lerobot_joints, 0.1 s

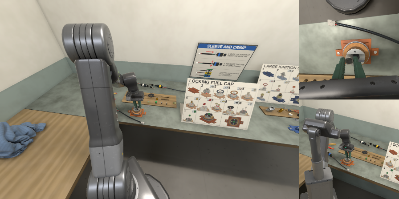R joints 30 37 93 -10 53 21, 412 -311 68, -10 -10 -99, 69 71 -14, 20. Torso joints 395. Camera -100 -50 643, 61 -43 -67, -58 -82 0
{"j1.pos": 29.8, "j2.pos": 36.6, "j3.pos": 93.3, "j4.pos": -9.9, "j5.pos": 52.7, "j6.pos": 20.7, "grip.pos": 18, "t1.pos": 394.6}

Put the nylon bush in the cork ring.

{"j1.pos": 28.6, "j2.pos": 36.8, "j3.pos": 93.0, "j4.pos": -9.7, "j5.pos": 52.9, "j6.pos": 21.8, "grip.pos": 0, "t1.pos": 394.6}
